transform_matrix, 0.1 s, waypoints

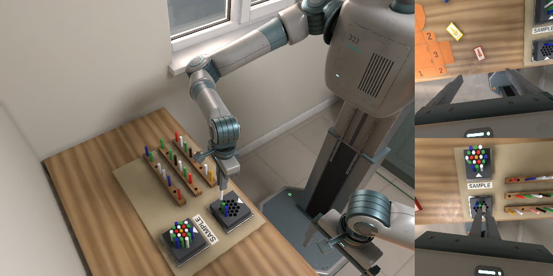R 576 -88 211, 0 0 -100, -20 -98 0, 11. L 529 295 272, 0 0 -100, 0 -100 0, 128. Base. Camera 944 355 1049, -39 -56 -73, -82 58 -1
right matrix: 0.979 -0.205 -0.002 0.576 -0.205 -0.979 0.000 -0.088 -0.002 0.001 -1.000 0.211; gripper: 0.011
left matrix: 1.000 0.000 -0.002 0.529 0.000 -1.000 -0.002 0.295 -0.002 0.002 -1.000 0.272; gripper: 0.128
base: 0.000 0.000 0.000

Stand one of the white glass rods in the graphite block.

right matrix: 0.979 -0.205 -0.001 0.576 -0.205 -0.979 0.000 -0.088 -0.001 0.001 -1.000 0.191; gripper: 0.000
left matrix: 1.000 0.000 -0.001 0.530 0.000 -1.000 -0.001 0.295 -0.001 0.001 -1.000 0.272
base: 0.001 -0.001 0.000
